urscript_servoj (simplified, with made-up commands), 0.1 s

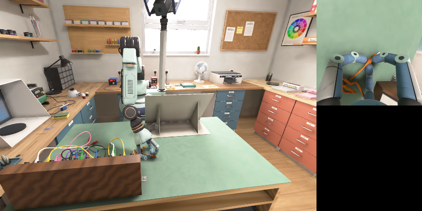R joints 4 49 101 76 27 -70, 562 65 826, 30 42 -86, 95 -15 26, 15, tips 0 -15 132, 14 8 133, -14 8 132. Torso joints 307. Base. Camera 1140 12 1339, -92 13 -38, 13 99 1
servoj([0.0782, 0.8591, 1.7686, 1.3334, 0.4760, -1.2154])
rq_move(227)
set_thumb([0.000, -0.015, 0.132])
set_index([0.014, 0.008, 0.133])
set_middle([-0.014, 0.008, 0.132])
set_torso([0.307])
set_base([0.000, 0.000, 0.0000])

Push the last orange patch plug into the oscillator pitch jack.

servoj([0.0793, 0.8644, 1.7664, 1.3480, 0.4758, -1.2341])
rq_move(239)
set_thumb([0.000, -0.011, 0.132])
set_index([0.012, 0.007, 0.133])
set_middle([-0.010, 0.005, 0.132])
